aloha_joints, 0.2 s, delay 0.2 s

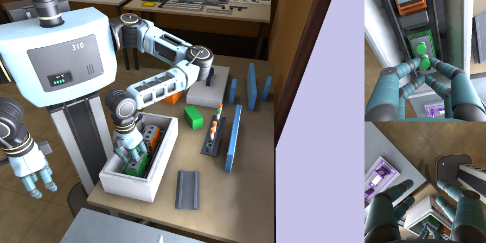R joints 85 64 -81 131 91 -95 -109, 362 -201 189, 0 0 -100, -100 6 0, 41, tips 19 -29 131, 19 29 131, -19 29 131, -19 -29 131. L joints 77 30 -89 118 -104 90 113, 362 46 111, 2 0 -100, 91 42 1, 11, tips 19 13 131, 19 -14 131, -19 -7 128, -19 5 128. Torso joints 705. Base. Camera 878 -134 735, -60 45 -66, 60 80 0
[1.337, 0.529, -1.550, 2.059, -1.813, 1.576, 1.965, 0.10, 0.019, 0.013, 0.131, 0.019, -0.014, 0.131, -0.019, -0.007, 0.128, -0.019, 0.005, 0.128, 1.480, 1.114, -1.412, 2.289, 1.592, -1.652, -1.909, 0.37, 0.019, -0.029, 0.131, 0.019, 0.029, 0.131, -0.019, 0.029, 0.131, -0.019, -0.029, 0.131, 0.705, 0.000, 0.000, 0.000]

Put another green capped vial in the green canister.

[1.337, 0.529, -1.550, 2.059, -1.813, 1.576, 1.965, 0.27, 0.018, 0.023, 0.131, 0.019, -0.025, 0.131, -0.019, -0.019, 0.130, -0.019, 0.019, 0.130, 1.480, 1.114, -1.412, 2.289, 1.592, -1.652, -1.909, 0.37, 0.019, -0.029, 0.131, 0.019, 0.029, 0.131, -0.019, 0.029, 0.131, -0.019, -0.029, 0.131, 0.705, 0.000, 0.000, 0.000]
